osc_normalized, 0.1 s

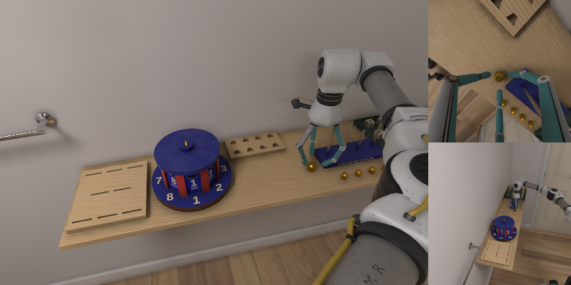R 574 -670 42, 0 0 -100, 14 -99 0, 48, tips 0 -30 199, 26 16 199, -27 15 200. Base. Camera 101 -262 592, 75 -17 -64, -27 -96 -7

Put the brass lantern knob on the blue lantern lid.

[-0.001, 0.002, -0.028, 0.000, 0.000, 0.000, 0.48, 0.000, 0.010, -0.001, -0.008, -0.012, 0.000, 0.015, -0.006, 0.000, 0.000, 0.000, 0.000]
